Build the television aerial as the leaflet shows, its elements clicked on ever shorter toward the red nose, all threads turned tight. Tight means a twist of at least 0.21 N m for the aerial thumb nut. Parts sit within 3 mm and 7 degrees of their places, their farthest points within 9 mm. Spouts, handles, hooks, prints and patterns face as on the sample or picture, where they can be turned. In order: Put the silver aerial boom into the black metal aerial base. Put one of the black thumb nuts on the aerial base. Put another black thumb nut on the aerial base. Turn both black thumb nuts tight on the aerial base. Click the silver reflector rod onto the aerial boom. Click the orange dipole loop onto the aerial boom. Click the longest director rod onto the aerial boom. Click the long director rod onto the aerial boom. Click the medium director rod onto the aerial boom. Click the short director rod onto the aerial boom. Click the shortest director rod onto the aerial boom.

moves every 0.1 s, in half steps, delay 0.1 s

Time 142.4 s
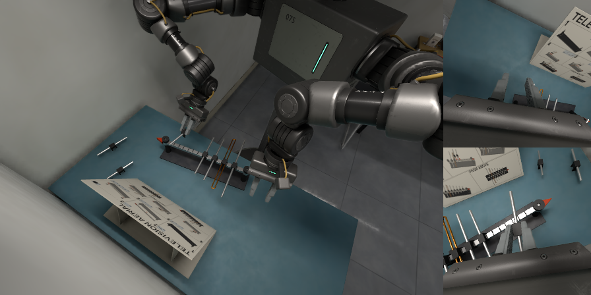C556 R474678383465582455421500561018e448588436 L537642304488594468406500535034e581543291

R544514450500460500500e496538527
R542528451499464498500e500546522
R534538461499474498500
R525538472499486498500
R516528485
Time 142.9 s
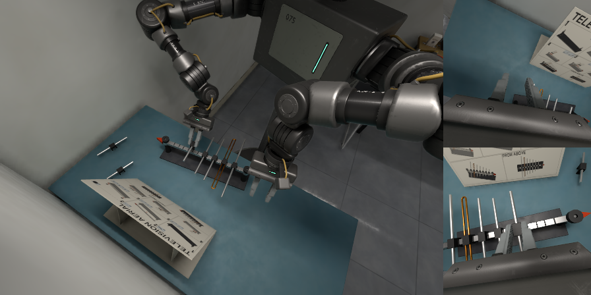C556 R484685371480582447407500535018e448599440 L537642304488594468406500535034e581543291

hold
R502504499
hold
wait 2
R501504502
R501510502
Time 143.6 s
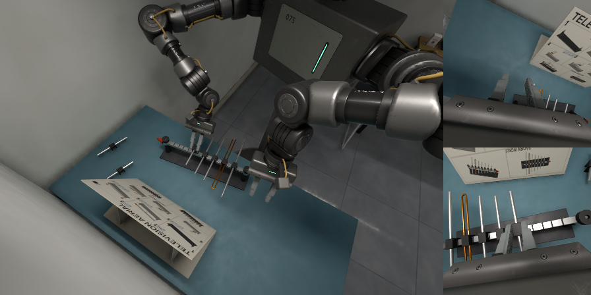C556 R485687370480582447406500535018e449601440 L537642304488594468406500535034e581543291

R501512502
R500512500498500501500
R500512500
R498512501
R501512502
